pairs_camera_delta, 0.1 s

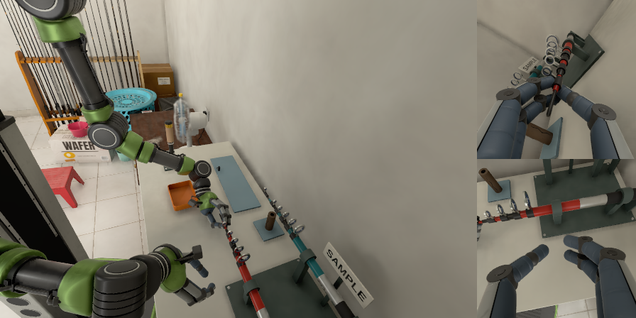R -80 286 556, 53 56 63, 28 59 -76, 20, tips 0 -19 145, 12 18 146, -12 17 147. L -46 218 807, 60 48 -64, -39 88 29, 0, tips 0 8 145, 12 -11 147, -12 -1 144. Base. Camera 747, 9 -79 -61

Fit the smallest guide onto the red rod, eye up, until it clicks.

R: position x=-1 y=+0 z=+0 grip=+1 thumb thumb_x=+0 thumb_y=+0 thumb_z=+0 index index_x=+0 index_y=+0 index_z=+0 middle middle_x=+0 middle_y=+0 middle_z=+0 | L: position x=-4 y=+3 z=-1 rotation rx=-2.1 ry=-2.6 rz=+3.1 grip=+1 thumb thumb_x=+0 thumb_y=-23 thumb_z=-14 index index_x=+0 index_y=+27 index_z=-15 middle middle_x=+0 middle_y=+14 middle_z=-8 | base forward=+0 left=+0 turn_left=+0.0
